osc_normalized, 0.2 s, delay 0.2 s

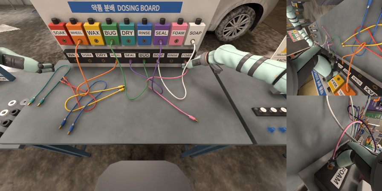R 683 -263 918, 81 -2 -59, -16 95 -26, 6, tips 15 33 104, 15 52 93, 4 51 106. L 474 349 1076, 80 1 -60, 18 95 27, 0, tips 15 -31 91, 15 -48 92, 5 -37 63. Base. Head 0 45. Camera 155 1 1328, 59 0 -81, 0 -100 0

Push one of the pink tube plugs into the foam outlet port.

[0.029, -0.003, -0.008, 0.000, 0.000, 0.000, 1.00, 0.000, 0.000, 0.000, 0.000, 0.000, 0.000, 0.000, 0.000, 0.000, 0.000, 0.000, 0.000, 0.000, 0.000, 0.000, 0.99, 0.000, 0.000, 0.000, 0.000, 0.000, 0.000, 0.000, 0.000, 0.000, 0.000, 0.000, 0.000, 0.000, 0.000]
